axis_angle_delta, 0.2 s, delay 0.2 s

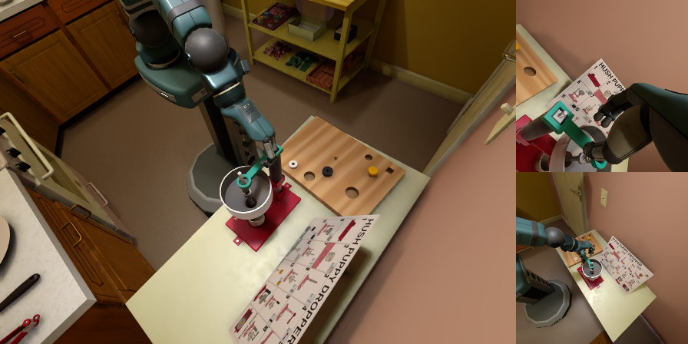R 167 548 311, 15 0 -99, 1 100 0, 34, tips 15 22 125, 24 71 126, 6 71 125. Base. Camera 379 820 788, -31 -43 -85, -68 73 -11

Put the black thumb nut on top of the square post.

position: 0.0 0.0 0.0; rotation: 0.11 0.78 0.61 0.1; gripper: 4.8; thumb: 0.0 -2.0 0.1; index: -0.4 2.2 0.1; middle: -0.1 -2.4 -2.3
base: 0.0 0.0 0.0
